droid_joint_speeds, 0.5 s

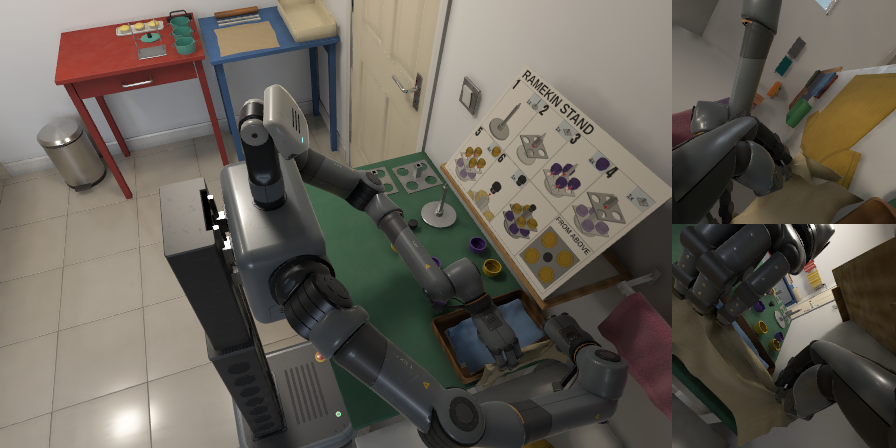R joints 43 65 -54 58 -42 63 57, 641 -316 150, 41 17 -90, -6 99 16, 0, tips 17 45 121, 24 57 124, 6 56 123, -13 52 121. L joints 56 4 -72 80 39 -26 2, 487 -325 143, 26 -40 -88, -3 91 -42, 0, tips 16 -44 121, 24 -57 124, 6 -58 124, -13 -52 121. Torso joints 721. Base. Camera 5 -607 1148, 18 62 -77, 95 -30 -1

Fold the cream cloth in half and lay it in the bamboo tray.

[0.04, -0.04, -0.02, -0.06, -0.02, 0.01, -0.01, 1.00, 0.000, 0.000, 0.000, 0.000, 0.000, 0.000, 0.000, 0.000, 0.000, 0.000, 0.000, 0.000, 0.03, 0.01, -0.01, -0.04, 0.07, 0.03, -0.04, 1.00, 0.000, 0.000, 0.000, 0.000, 0.000, 0.000, 0.000, 0.000, 0.000, 0.000, 0.000, 0.000, 0.000, 0.000, 0.000, 0.000]
